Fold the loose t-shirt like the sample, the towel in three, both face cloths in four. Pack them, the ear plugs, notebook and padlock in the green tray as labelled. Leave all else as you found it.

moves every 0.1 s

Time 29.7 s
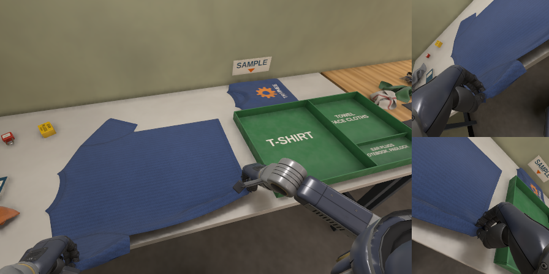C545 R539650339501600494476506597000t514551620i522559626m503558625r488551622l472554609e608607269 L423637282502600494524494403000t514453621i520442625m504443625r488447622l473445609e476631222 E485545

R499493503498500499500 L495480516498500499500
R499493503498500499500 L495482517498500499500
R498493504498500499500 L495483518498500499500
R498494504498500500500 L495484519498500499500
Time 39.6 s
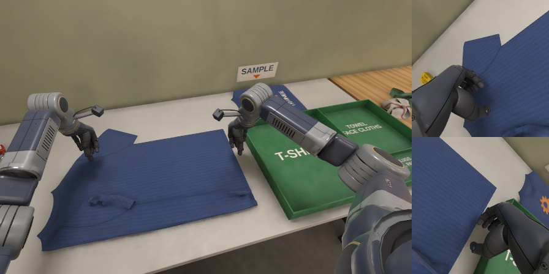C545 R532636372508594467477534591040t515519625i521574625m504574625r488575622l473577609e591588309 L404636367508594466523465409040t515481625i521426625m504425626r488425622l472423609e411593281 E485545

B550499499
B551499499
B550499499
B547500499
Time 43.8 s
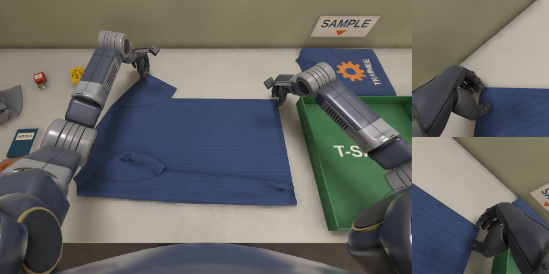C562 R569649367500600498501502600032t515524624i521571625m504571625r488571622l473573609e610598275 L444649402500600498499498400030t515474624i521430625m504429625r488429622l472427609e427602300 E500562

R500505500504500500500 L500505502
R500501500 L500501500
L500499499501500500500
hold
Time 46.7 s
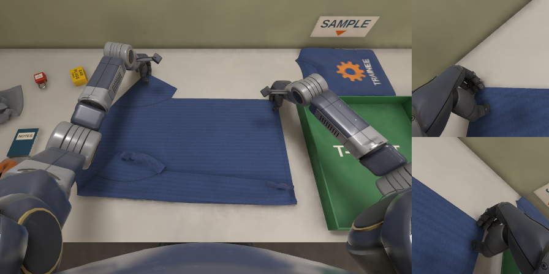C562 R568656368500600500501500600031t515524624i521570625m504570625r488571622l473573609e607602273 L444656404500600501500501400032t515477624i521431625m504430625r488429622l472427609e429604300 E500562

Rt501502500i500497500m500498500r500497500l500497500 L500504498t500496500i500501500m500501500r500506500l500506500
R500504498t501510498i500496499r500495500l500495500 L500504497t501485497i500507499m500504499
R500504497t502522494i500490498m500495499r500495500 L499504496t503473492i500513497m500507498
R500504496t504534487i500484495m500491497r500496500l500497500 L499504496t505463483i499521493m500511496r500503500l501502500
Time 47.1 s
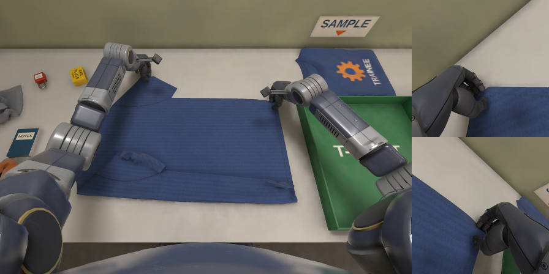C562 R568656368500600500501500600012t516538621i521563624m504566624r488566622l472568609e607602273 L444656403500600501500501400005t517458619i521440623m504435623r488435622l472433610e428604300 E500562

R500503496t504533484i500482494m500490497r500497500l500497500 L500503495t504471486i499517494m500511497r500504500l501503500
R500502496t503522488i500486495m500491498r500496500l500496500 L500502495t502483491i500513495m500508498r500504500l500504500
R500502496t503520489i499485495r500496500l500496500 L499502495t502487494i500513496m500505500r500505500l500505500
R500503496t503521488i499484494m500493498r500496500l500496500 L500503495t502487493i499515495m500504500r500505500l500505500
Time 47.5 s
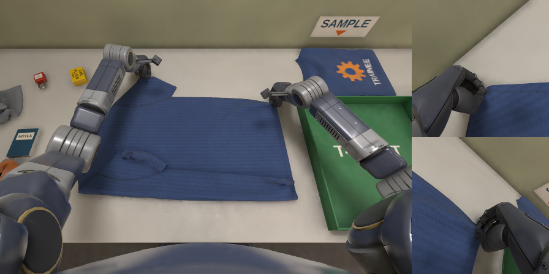C562 R568656367500600500501500600000t517548618i521561623m504559623r488561622l472564609e607603271 L444656402500600501500501400000t517447616i521443623m504445622r488440622l472438610e428605298 E500562

R500504495t503522488i499482494m501493498r500497500l500496500 L500504495t503485492i499517494m501505499r500505500l500505500
Rm501492498r500497500 Lt503484491i499518493m501505499r500504500l500504500
R500504496t503522487i498481493r500497500l500498500 L500505495i499519493m500505499r500503500l500504500
R500505495t503523486i498480492m500492497r500497500l500497500 L500505495t503482489i498520492m500506498r500503500
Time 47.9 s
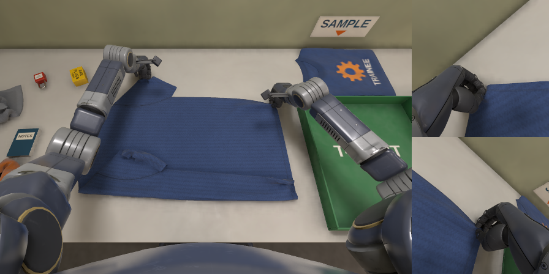C562 R568656366499600501501499600000t516548619i521561624m504557623r488558622l472560609e607603271 L444656401500600501499501400000t516447617i521443624m504447622r488445622l472443610e428606298 E500562

R500505495t504524486i498479492m500492497 L499506495t504481489m500506498r500503500l500503500
Rt504524486 L499506495i499521491m501506498
Rm501492497r500499500 Lt505480488r500502500
Rt504525485i498478491m501491496r500498500l500499500 Lt505479488i501523490m501507497r500502500l500502500
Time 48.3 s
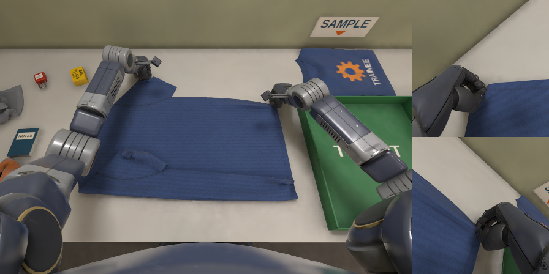C562 R568656366500600501501499600000t516549619i522560624m504557624r488556622l472558609e608604270 L444656401500600501500501400000t516446617i524446624m505448623r488448622l472446610e428607297 E500562

L500505498t504479487m500507497
Rl500498500
Rt504525485i494481492m500490496r500499500 Li496520491r500501500l501501500
L499505498m500508496
Lt505479486i497521490r500501500
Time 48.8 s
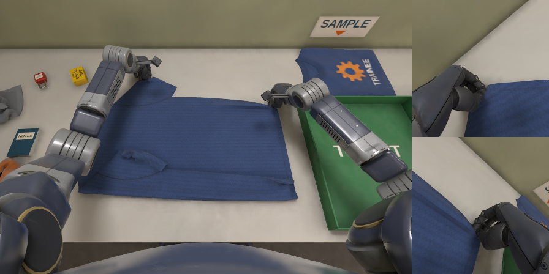C562 R568656365500600501501499600000t516550619i527556624m504557624r488554622l472556609e607604270 L444656401501600501499501400000t515446617i523446625m504449623r488449622l473448610e428607297 E500562

Rt504525484r500499500l501499500 Ll500501500
Rm500489495 Li497521490r500501500
R500504498 L499504498
R500502497 L499501497
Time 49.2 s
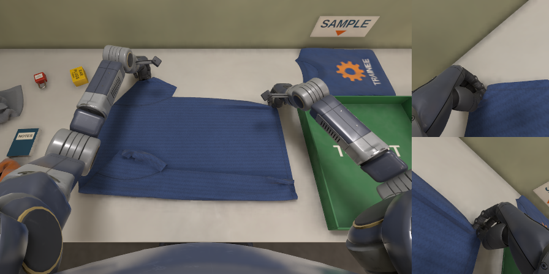C562 R568656365500600501501499600000t516550619i527555624m503556624r488553622l473555609e607604270 L444656401500600501499501400000t514445617i522446625m503450623r488450622l472449610e428607297 E500562

R500500497r500499500 L499497497t506479487
R500497497 L499492497499500501500
Ri492482492 L500491497i497521490r500501500
Rl500499500 L500495498t506479486i497522489m502508496l500501500
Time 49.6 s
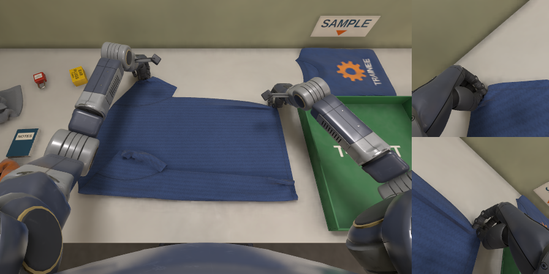C562 R568655364500600500501500600000t516551619i527555624m503556624r488552622l473555609e608603269 L443653399500600500500500400000t514445617i522446625m503449623r488451622l472449610e427607296 E500562

R500498499t505525484m502490496
R500499499i494481491
Rm502489495
Rt506525484i496480491r500499500
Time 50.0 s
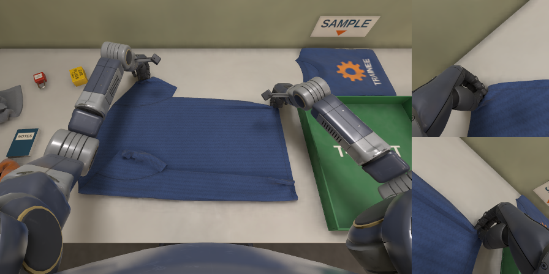C562 R568655364500600500501500600000t513551619i520557625m503557625r488552622l473554609e608603269 L443653399500600500499500400000t515445618i522446625m504449623r488451622l472450610e427606296 E500562

Ri500478490
Rt508525484l500499500
hold
Rm501486493 L500499498t505481488i497521490m501507496
L500496498t503493497i498513495m500503499r500497500l500497500
L501493498t501514505i499499499m500493501r500493499l500490500
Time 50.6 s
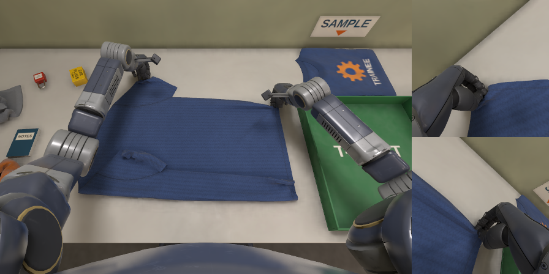C562 R568655364500600500501500600000t512551619i520557625m503557626r488551622l473553609e608603269 L444653399500600500499500400000t515445618i523446625m504449624r488451622l472449610e427607296 E500562

L502491498t500522507i499494500m500490502r500488500l499485501
L503492497t500522506i500494500m500490502r500492500l500490500
L504495497t500520504i500492500m500490501r500490500l500492499
L506498497i499494500
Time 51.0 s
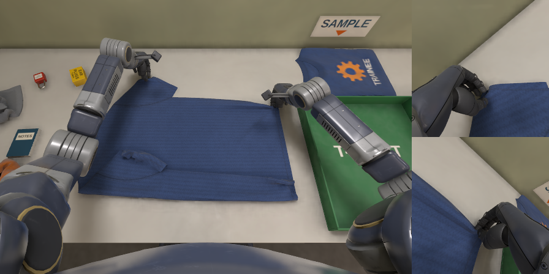C562 R568655364500600500501500600000t512551619i520557625m503557626r488551622l473553609e608603269 L445650398500600500500500400014t515467624i522438625m504438625r488439621l472435610e427607296 E500562

L509499496t500509500i499492500m500492500r500491500l500493500
L510499496t500505500i499495500m500495500
L509499496t500508500i500492500m500492500r500492500l500492500
L508500496i500495500m500495500
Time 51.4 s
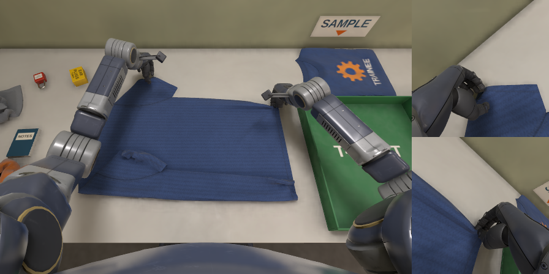C562 R568655364500600500501500600000t512551619i520557625m503557626r488551622l473553609e608603269 L449649397499600500500500400031t515476624i521430625m504430625r488430621l472428610e428608296 E500562

L506501496t500506500i500495500m500495500r500494500l500495500
L504503497r500497500
L503506497i500498500
L502508498
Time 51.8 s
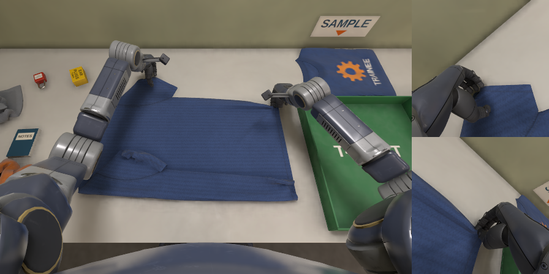C562 R568655364500600500501500600000t512551619i520557625m503557626r488551622l473553609e608603269 L451651396499600500500500400041t515481624i521425625m504425625r488424621l472423610e429609295 E500562

L501507499
L500505499
hold
hold
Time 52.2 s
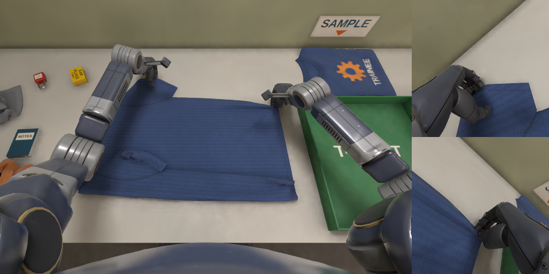C562 R568655364500600500501500600000t512551619i520557625m503557626r488551622l473553609e608603269 L451654396499600500499500400042t515481624i521425625m504425625r488424621l472423610e429609295 E500562

hold
L500500499
L500501499
L500503499
L500503499
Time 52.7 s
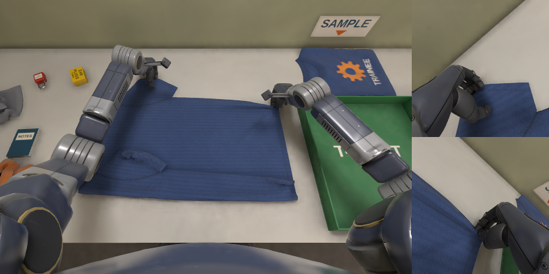C562 R568655364500600500501500600000t512551619i520557625m503557626r488551622l473553609e608603269 L451654396500600500499500400042t515481624i521425625m504425625r488424621l472423610e429609295 E500562

L500502499
L500502499
L500503498
L500504498
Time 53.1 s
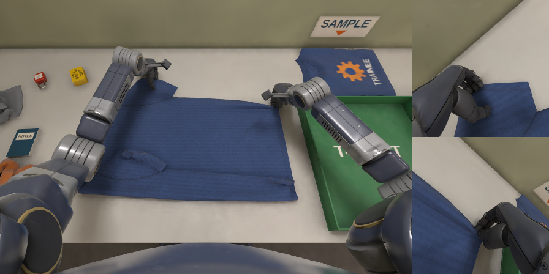C562 R568655364500600500501500600000t512551619i520557625m503557626r488551622l473553609e608603269 L451655396500600500499500400041t515481624i521425625m504425625r488424621l472423610e429609294 E500562

hold
Lm500499500
Lt501497500i500501500m500501500r500506500l501505500
Lt501488498i500505499m500503499
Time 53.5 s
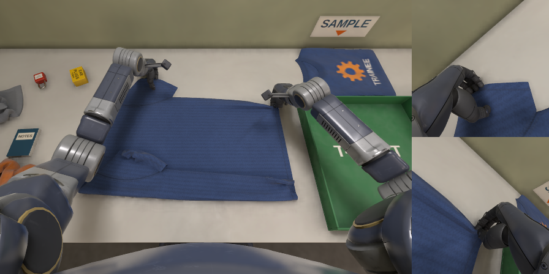C562 R568655364500600500501500600000t512551619i520557625m503557626r488551622l473553609e608603270 L451655397500600501499501400040t515480624i521425625m504426625r488427621l472425610e429610295 E500562

L499504497t502480496i500510499m500505499
Lt502479495i500511498m500506499r500502500l500502500
Lt501484496i500510499m500506500r500503500l500503500
Lt500493498m500505499r500505500l500505500
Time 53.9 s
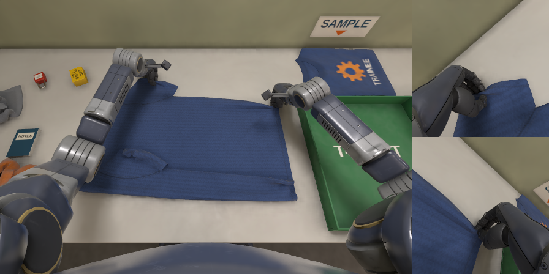C562 R568655364500600500501500600000t512551619i520557625m503557626r488551622l473553609e608603269 L451656396500600501499501400008t517458619i521438623m504433624r488432621l473429610e429610294 E500562

L500503497t500496500i500505500m500505500r500505500l500506500
L500503496t500500501i500502500r500505500l500505500
Lt500496499i500504499m500504500r500504500l500504500
L499503497t500498500i500503500r500504500l500504500
